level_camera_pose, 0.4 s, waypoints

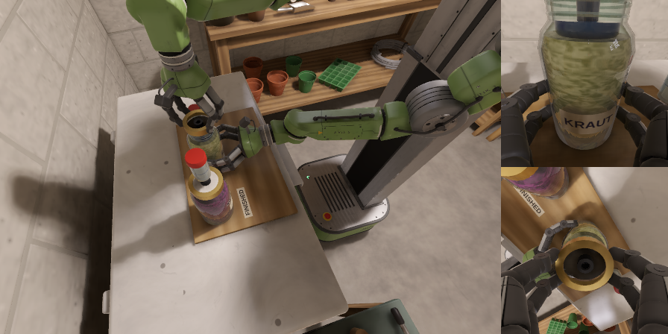R -139 392 381, 0 100 0, -95 0 30, 58, tips 19 -37 146, 18 37 146, -18 36 146, -18 -36 146. L -131 523 383, -97 21 -16, -16 0 99, 80, tips 18 48 147, 18 -48 147, -18 -48 146, -18 48 147. Base. Camera 586, -3 85 53, 100 3 0
R465598345500600500405500530058t500500500i500500500m500500500r500500500 L467631346403521484484500599080t500500500i500500500m500500500r500500500 B500500500

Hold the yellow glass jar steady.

R465601346500600499405500530044t500517496i500473494m501474494r501527493 L467631346403520484484500599065t500474496i500540492m500539493r500461492
